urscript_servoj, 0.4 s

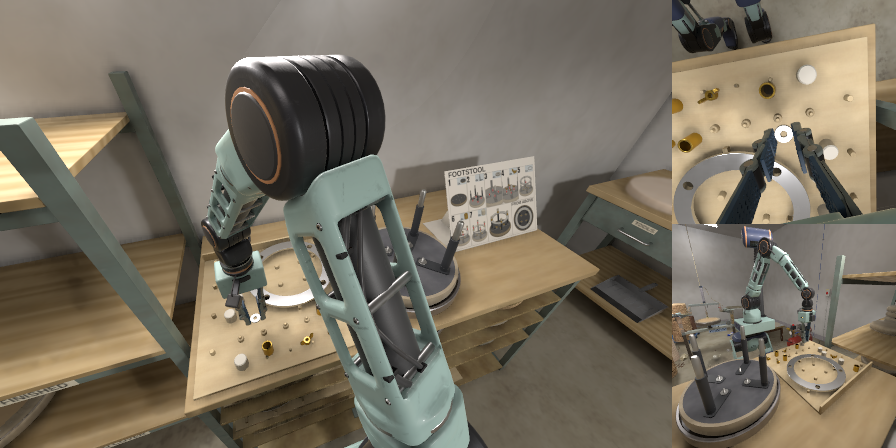R joints -21 25 5 114 -3 40 22, 430 185 96, 1 1 -100, -10 100 1, 24. Torso joints 350. Base. Camera 2 108 680, 75 -25 -61, -31 -95 0
servoj([-0.3613, 0.4319, 0.0854, 1.9951, -0.0518, 0.7030, 0.3804])
rq_move(210)
set_torso([0.350])
set_base([0.000, 0.000, 0.0000])

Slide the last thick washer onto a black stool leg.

servoj([-0.1826, 0.3478, 0.0090, 2.0101, -0.0072, 0.7835, 0.2907])
rq_move(252)
set_base([0.000, 0.000, 0.0003])
